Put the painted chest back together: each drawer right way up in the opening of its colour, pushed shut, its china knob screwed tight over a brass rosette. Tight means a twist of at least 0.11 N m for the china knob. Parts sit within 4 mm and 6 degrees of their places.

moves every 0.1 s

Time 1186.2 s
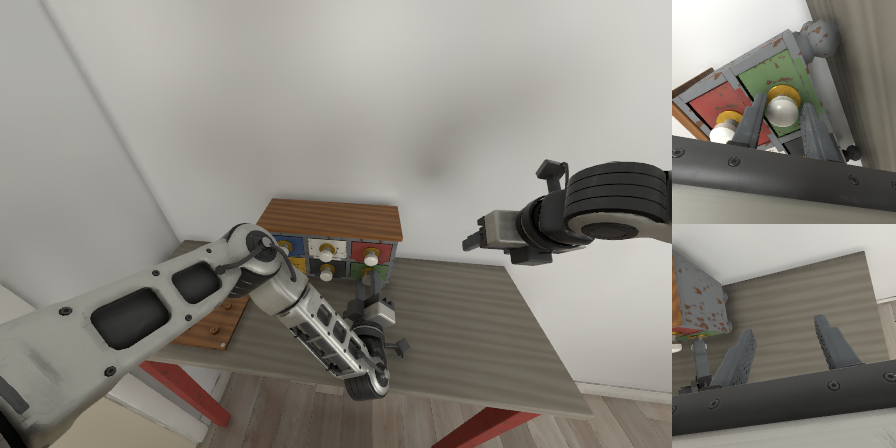C538 R574578326507583556599500489062e624515250 L524615339512500599436577508037e471562304

L500499501500500494500
L500500500497500475500
L500501500494500457500
L500501499493500448500
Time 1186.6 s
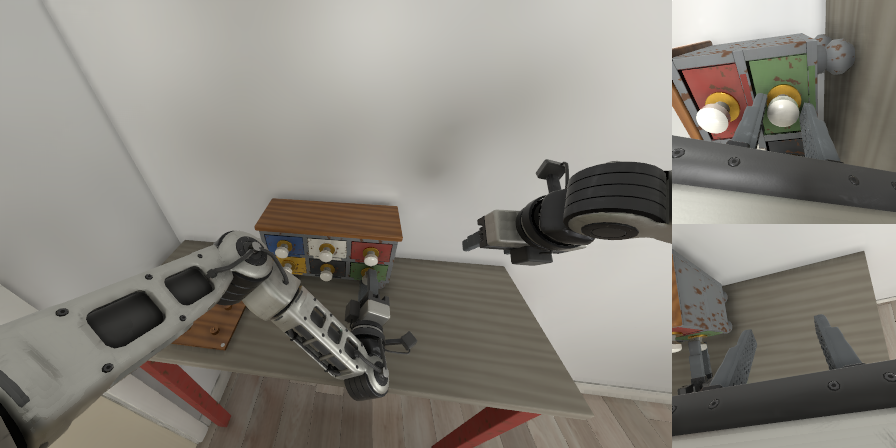C538 R574578326507583556599500489062e624515250 L524615339512501599466594504037e467566304

L501500500494500446500e474529491
L501500500494500446500e471534486
L499500501494500447500
L499499500494500447500
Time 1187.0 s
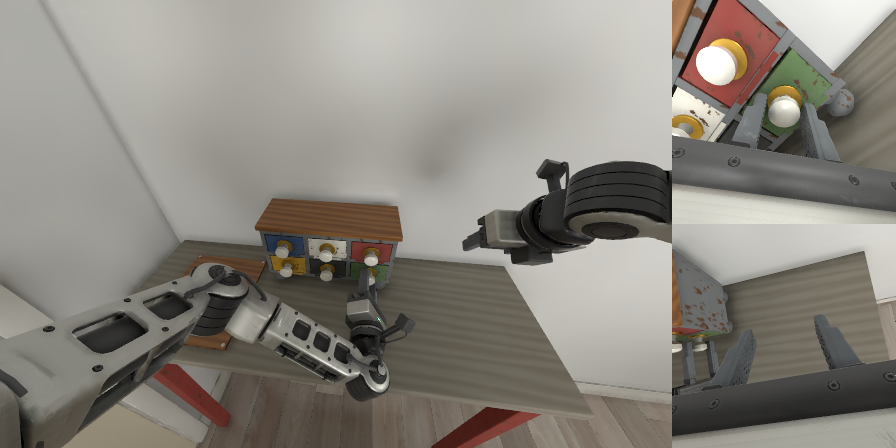C538 R574578326507583556599500489062e624515250 L524615340512500599552585493037e457577299

L500500500494500447500
L500500499494500447500
L500500500494500447500
L500500500494500446500
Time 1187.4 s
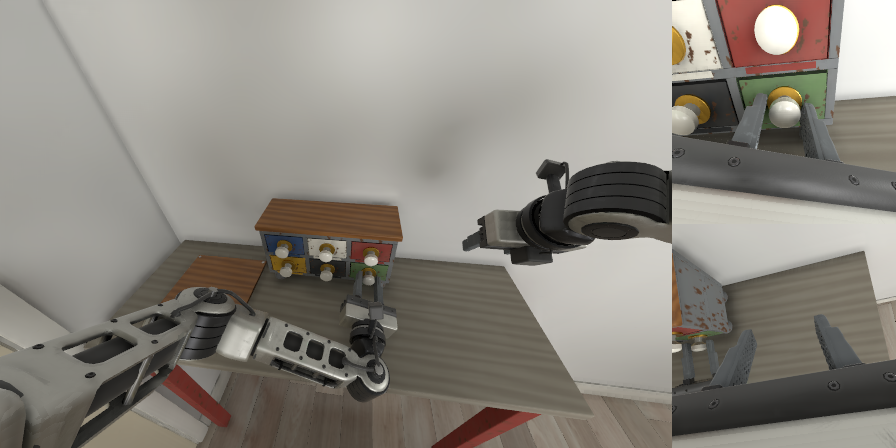C538 R574578326507583556599500489062e624515250 L524615339512500599597522488037e452585294

L500500500494500446500e493512489
L500500499494500446500
L501500500494500452487
L500501500496500471500
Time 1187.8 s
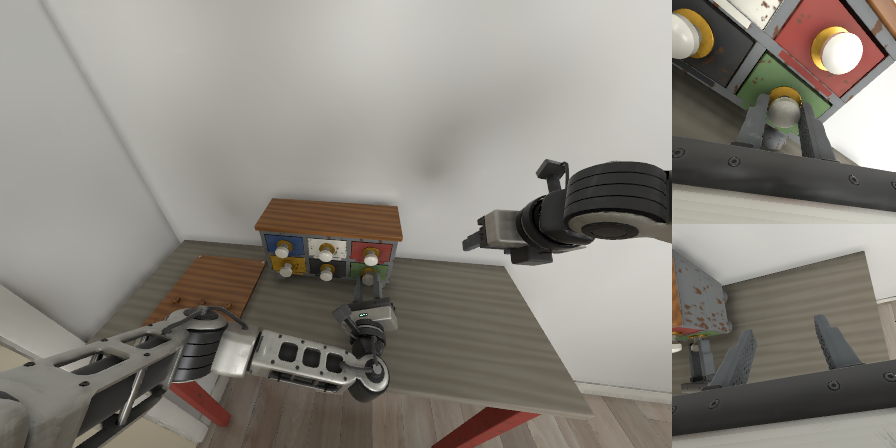C538 R574578326507583556599500489062e624515250 L524615339512500599589456489032e449590288

hold
hold
L500500500501500505500
L500500500503500524500
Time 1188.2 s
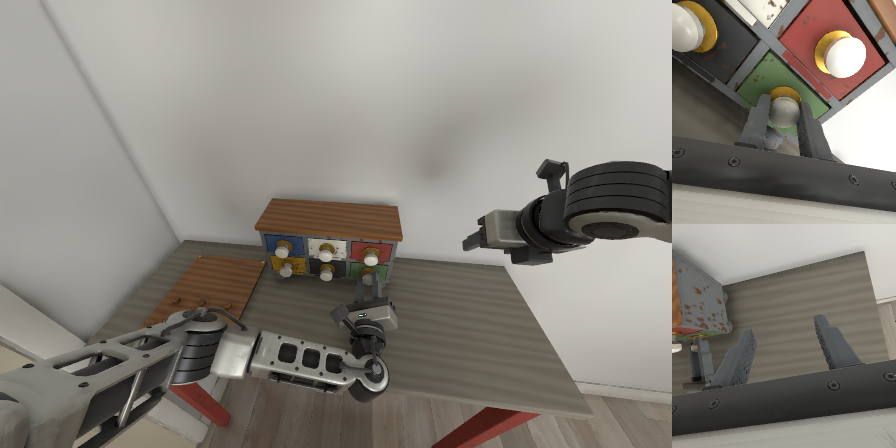C538 R574578326507583556599500489062e624515250 L524615339512500599586450490028e449591288

L500500500505500543500e505488513
L500500500506500552500
L500500500507500554500
L500500500507500554500
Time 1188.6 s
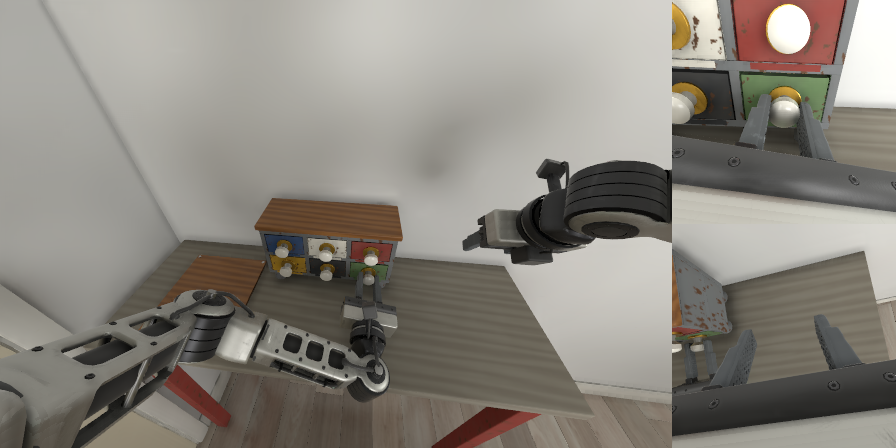C538 R574578326507583556599500489062e624515250 L524614339512500599595529489028e452586293

L500500500506500554500e509484513
L500500500506500554500
L501501501506501553500
L501500501506501554500
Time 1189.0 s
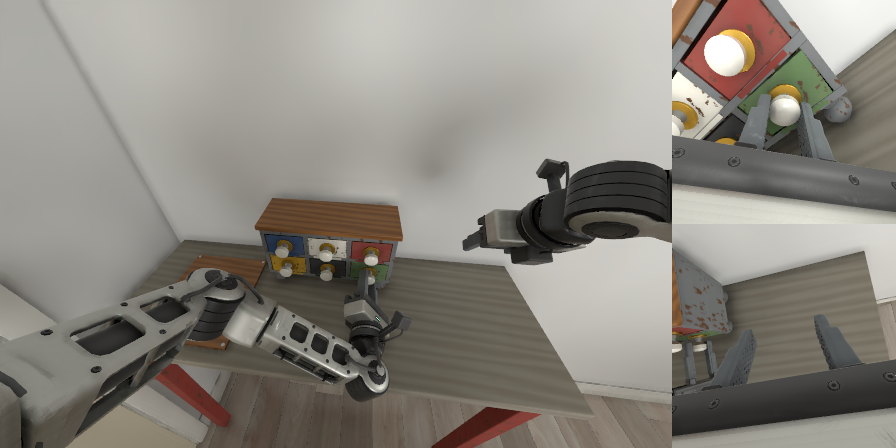C538 R574577326507583556599500489062e624515250 L524614339512499599547588495029e456579298

L501501501506500555500
L501501500506500556500e517481510
L502501500506500555500
L502502500505500553500
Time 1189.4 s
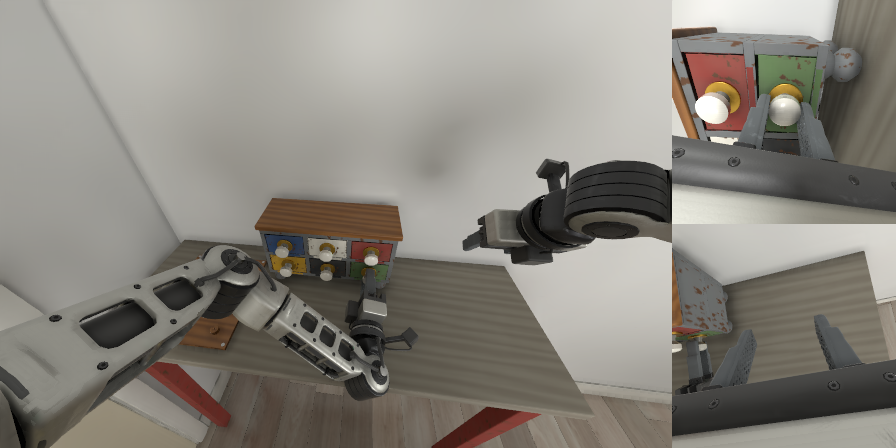C538 R574577326507583556599500489062e624515250 L524614340512499599481598503030e462571302

L502503500505500549500e529472507
L501502500504500533500e530472505
L500502500501500515500
hold
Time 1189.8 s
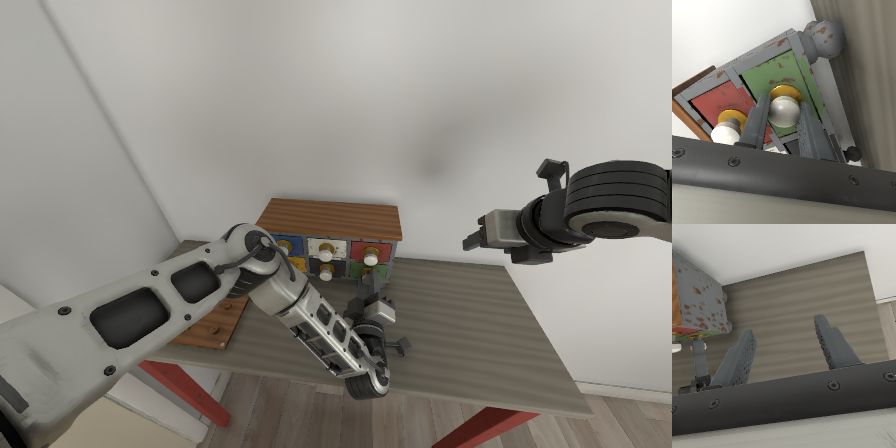C538 R574577326507583556599500489062e624515250 L524614340512499599438578508029e471562304

hold
L500502500499500501515
hold
hold
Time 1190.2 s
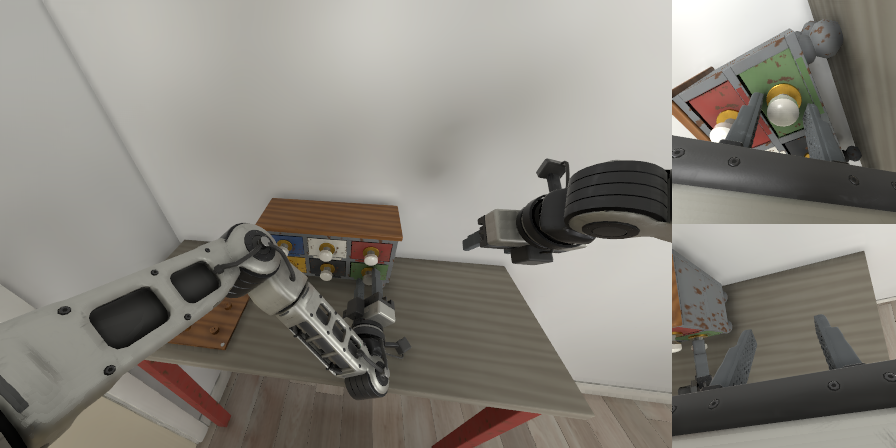C538 R574577326507583556599500489062e624515250 L524614339512500599437577508044e471562304

hold
L500500500500500500500
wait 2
L499500493
L498500484
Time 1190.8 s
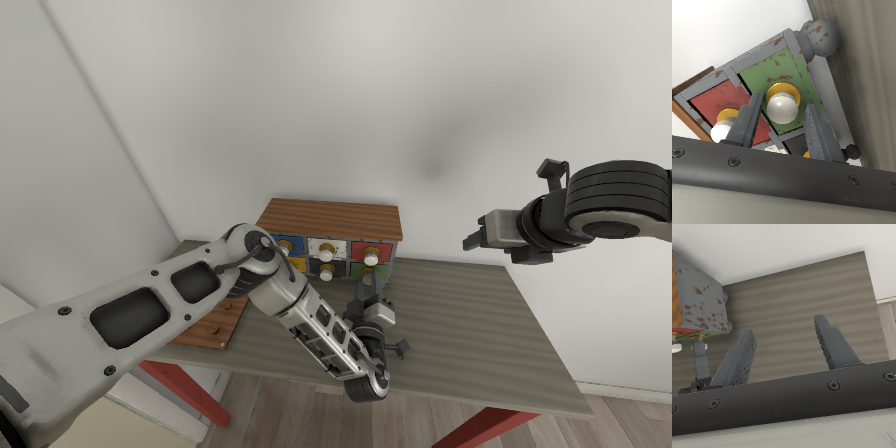C538 R574577326507583556599500489062e624515250 L523614339512500599437577508044e471562304

L495498476499500498500
L490495474496499493500
L479489480490497483500
L469482489485496474500
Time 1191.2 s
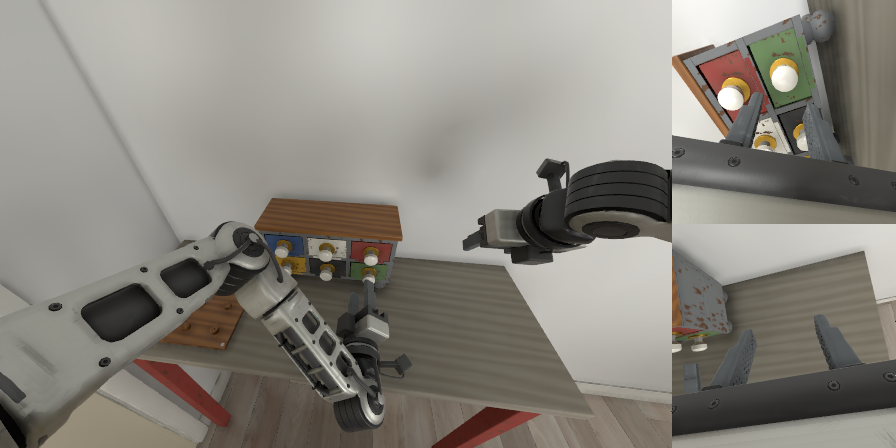C538 R574577326507583556599500489062e624515250 L517611328511509599451587497044e466563305

L463477498483494469500
L463475502482492468500
L464476505482489469500
L464478506482487470500
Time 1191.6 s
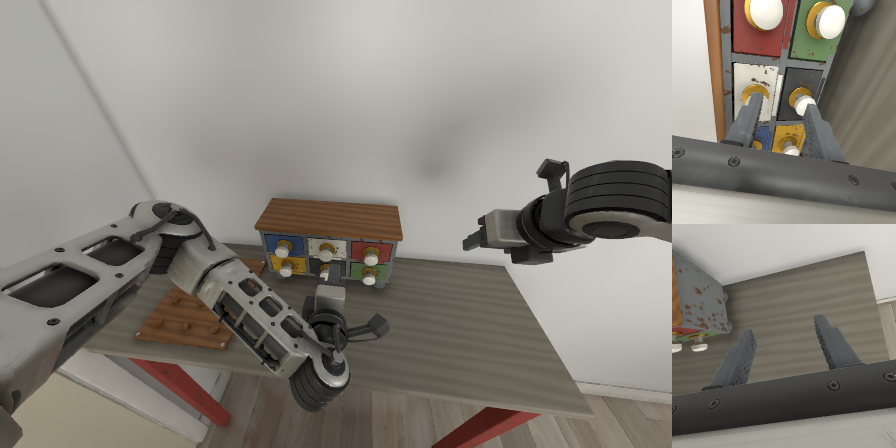C538 R574577326507583556599500489062e624515250 L503602329508529595491596472044e442556309

L464479509482486470500
L465481511483485471500
L465482513483483472500
L465483514483481473500
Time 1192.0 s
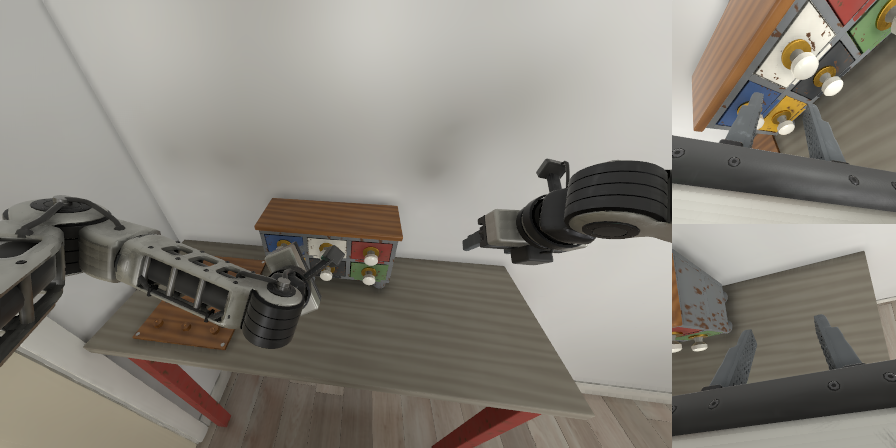C538 R574577326507583556599500489062e624515250 L486593334504554584545574451044e417550303

L464483514483479473500
L464483513483479474500
L462482511484478474500
L461482509484477475500
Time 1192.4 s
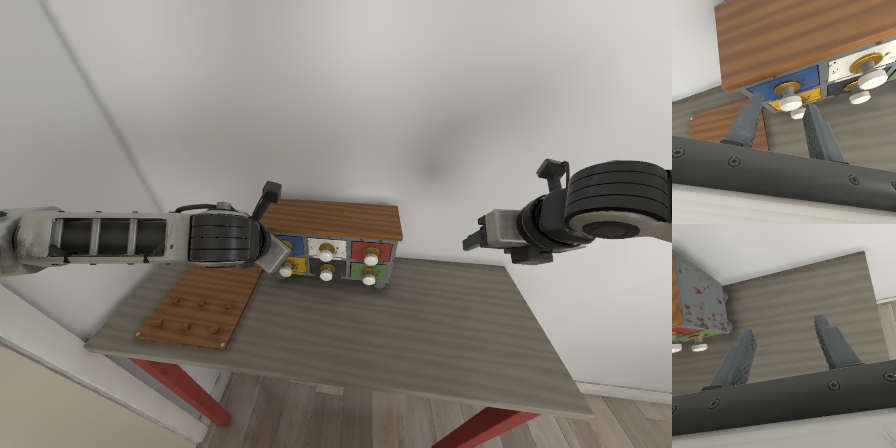C538 R574577326507583556599500489062e624515250 L470585339504571570583536458044e398544291

L462482506485477477500
L465483504486478479500
L473487502490483485500
L483491501493489491500
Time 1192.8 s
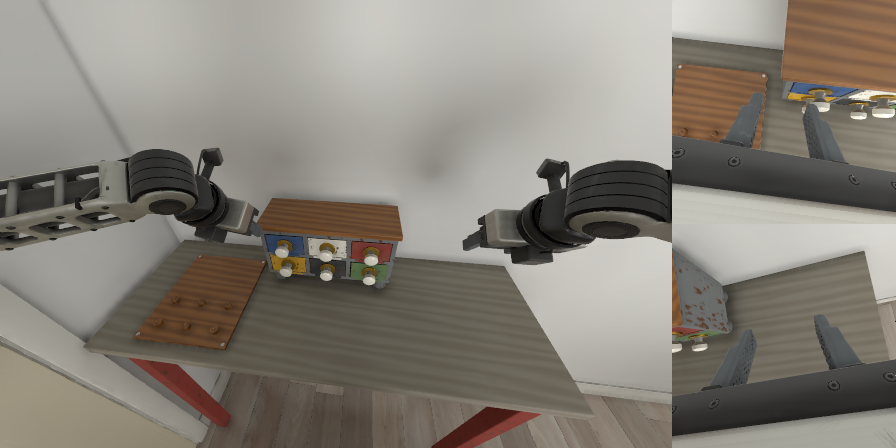C538 R574577326507583556599500489062e624515250 L457579341507581559597507479044e388539280

L492496501496495496500
hold
hold
hold
